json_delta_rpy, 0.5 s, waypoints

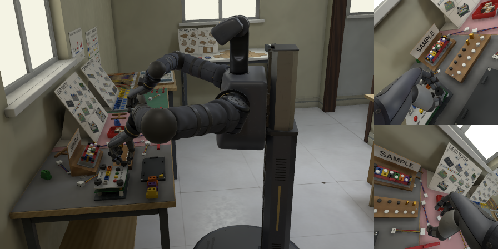R 486 -76 163, 0 0 -100, 97 -25 0, 29, tips 15 16 124, 15 78 126, 6 43 74, -10 40 66, -22 39 60. L 464 196 72, -1 0 -100, -98 17 1, 23, tips 16 -29 124, 24 -66 125, 6 -66 125, -10 -43 56, -22 -42 51. Base. Camera 10 1351 659, 17 -92 -35, -99 -17 -4

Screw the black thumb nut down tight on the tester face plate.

{"right": {"position": {"x": 0.4, "y": -0.6, "z": -0.2}, "thumb": {"thumb_x": 0.1, "thumb_y": 0.0, "thumb_z": 0.0}, "index": {"index_x": 0.0, "index_y": -0.2, "index_z": 0.0}, "middle": {"middle_x": 0.2, "middle_y": -0.7, "middle_z": -0.8}, "ring": {"ring_x": 0.0, "ring_y": 0.1, "ring_z": -0.1}, "little": {"little_x": 0.1, "little_y": 0.0, "little_z": 0.0}}, "left": {"position": {"x": 1.4, "y": -1.3, "z": 2.3}, "rotation": {"roll": -0.1, "pitch": -0.3, "yaw": 61.8}, "grip": 0.28, "thumb": {"thumb_x": 0.0, "thumb_y": 2.9, "thumb_z": 0.0}, "index": {"index_x": 0.0, "index_y": -0.9, "index_z": 0.0}, "middle": {"middle_x": 0.0, "middle_y": -2.3, "middle_z": 0.0}, "ring": {"ring_x": 0.1, "ring_y": 1.8, "ring_z": 5.7}, "little": {"little_x": 0.5, "little_y": 1.7, "little_z": 5.7}}, "base": {"forward": 0.0, "left": -0.2, "turn_left": 0.0}}
